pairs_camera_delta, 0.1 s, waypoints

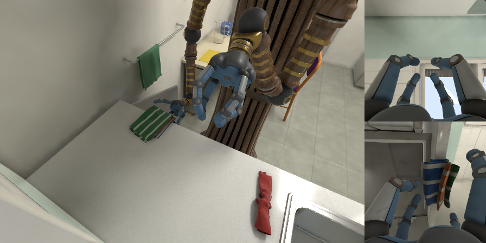R -97 -14 1150, -56 55 -61, -54 -81 -23, 138, tips 0 -30 179, 128 0 169, 0 128 169, -29 0 179. L 73 -16 472, -43 89 -13, 79 44 43, 48, tips 0 34 179, 34 0 179, 0 -34 179, -33 0 179. Camera 1701, 0 -67 -75

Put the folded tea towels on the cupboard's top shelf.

R: position x=-11 y=+11 z=-13 rotation rx=+0.7 ry=+0.6 rz=-0.3 grip=+1 thumb thumb_x=+0 thumb_y=+0 thumb_z=+0 index index_x=+0 index_y=+0 index_z=+0 middle middle_x=+0 middle_y=+0 middle_z=+0 ring ring_x=+0 ring_y=+0 ring_z=+0 | L: position x=+0 y=+1 z=+0 rotation rx=+0.7 ry=+0.4 rz=-0.3 grip=-1 thumb thumb_x=+0 thumb_y=+0 thumb_z=+0 index index_x=+0 index_y=+0 index_z=+0 middle middle_x=+0 middle_y=-1 middle_z=+0 ring ring_x=-1 ring_y=+0 ring_z=+0
